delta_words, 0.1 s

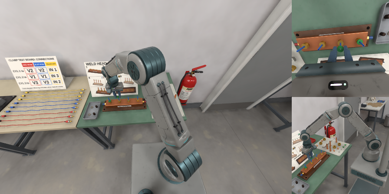R -214 562 487, 0 100 0, -100 0 -7, 21. Base. Head -2 50. Camera 678, 0 76 65, 100 0 0

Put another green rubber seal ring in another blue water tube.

R down 7 tipaway 0 close 21 B500500500 E501500
